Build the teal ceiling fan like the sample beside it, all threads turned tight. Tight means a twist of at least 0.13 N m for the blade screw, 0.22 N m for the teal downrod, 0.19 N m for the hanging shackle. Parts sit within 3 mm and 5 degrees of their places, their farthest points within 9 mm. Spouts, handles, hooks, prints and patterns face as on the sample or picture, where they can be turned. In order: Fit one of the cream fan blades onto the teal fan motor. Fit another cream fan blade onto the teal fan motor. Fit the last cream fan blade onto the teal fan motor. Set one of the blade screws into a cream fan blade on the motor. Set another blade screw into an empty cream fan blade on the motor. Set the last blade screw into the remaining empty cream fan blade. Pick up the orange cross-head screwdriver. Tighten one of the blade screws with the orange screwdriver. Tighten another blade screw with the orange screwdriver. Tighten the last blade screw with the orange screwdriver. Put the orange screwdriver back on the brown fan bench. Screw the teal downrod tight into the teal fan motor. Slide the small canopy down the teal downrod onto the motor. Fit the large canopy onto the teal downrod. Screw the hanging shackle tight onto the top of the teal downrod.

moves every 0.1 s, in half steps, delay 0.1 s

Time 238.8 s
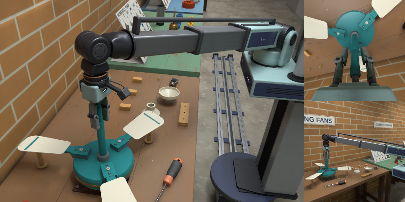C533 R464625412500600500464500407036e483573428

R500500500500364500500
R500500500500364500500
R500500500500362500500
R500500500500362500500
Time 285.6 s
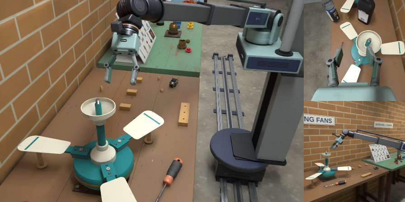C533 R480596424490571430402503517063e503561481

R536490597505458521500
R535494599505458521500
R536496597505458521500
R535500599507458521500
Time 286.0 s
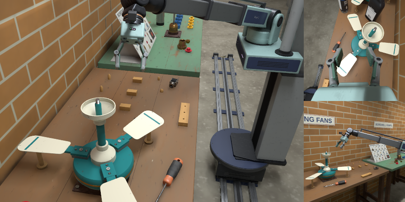C533 R486594441498572431401490493063e505559497

R538500598507458521500
R536502597507458521500
R535506599505458521500
R535506599505458521500
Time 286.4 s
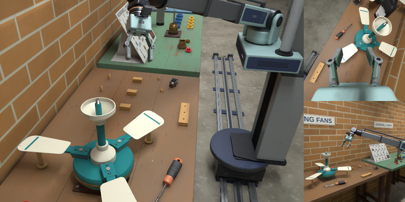C533 R492594458505575434408479468063e508558511

R535508599505458521500
R536508597505458521500
R536512597505458521500
R536514597507458521500
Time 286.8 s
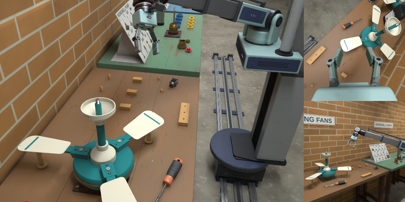C533 R498595475511578438422469446063e511558524

R535516599507458521500
R536516597507458521500
R534518597505458521500
R534518597505458521500
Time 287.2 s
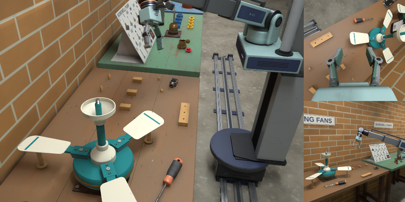C533 R505598492516582445442462428063e516558537

R536520597505458521500
R536522597507458521500
R536526595507460521500
R534528595507460521500
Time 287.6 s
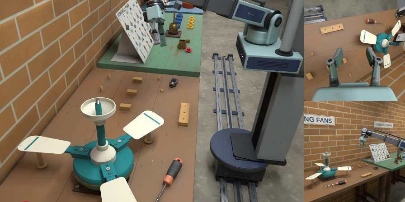C533 R511601509518585451467459415063e521560549

R534530595505458521500
R532532595505458521500
R532534595507458521500
R532538593507458521500
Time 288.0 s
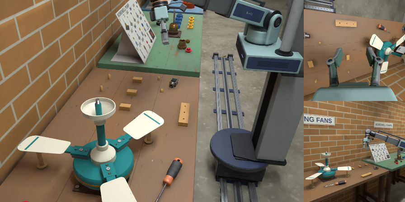C533 R516606525518589459494459409063e527563560

R533540591507458521500
R533544589505458521500
R531548589505458521500
R531552587507458521500
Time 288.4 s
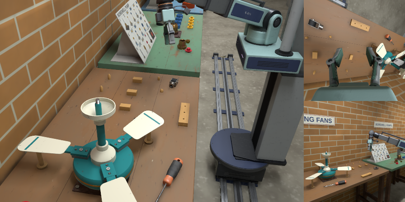C533 R522613541515593466521463410063e535568571

R527556584507460523500
R528560580507460523500
R526566576505458521500
R525572572505458521500
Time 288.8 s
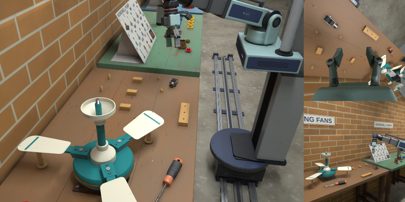C533 R527622555510596472547471417063e543575581

R522578565507458521500
R521582559507458523500
R518586551507458523500
R514592544507458521500
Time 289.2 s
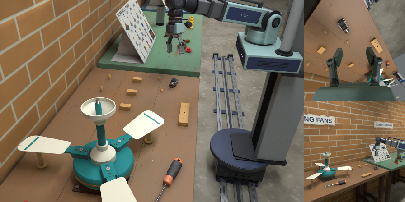C533 R531635567505597477569481431063e551585589

R511596536505460521500
R509598527505460521500
R506594519506466519500
R502586512504472515500
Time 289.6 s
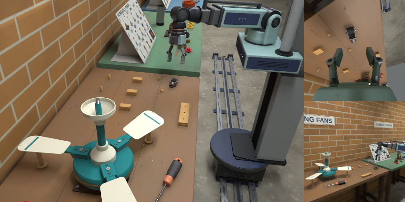C533 R533652574497598481586492449063e558598593

R501570506503482510500
R502552502
R502530500
hold
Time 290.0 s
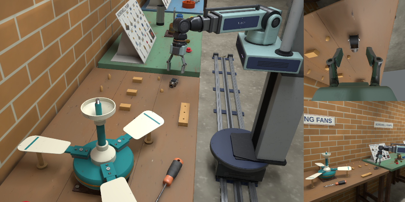C533 R533665575493598482592499461063e561609594

hold
hold
R498506500
R498516498
R496532498500498500500
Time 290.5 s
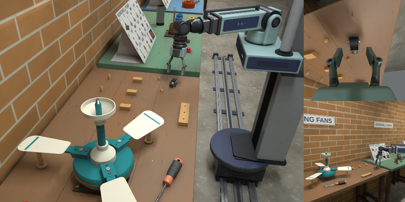C533 R534667575493598482592500461063e561610594

R497546496
R497554496
R497554496
R499544496
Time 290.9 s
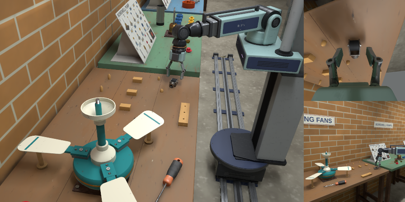C533 R533673575493598482592500462063e560616594

R499530496
R500518498
hold
hold
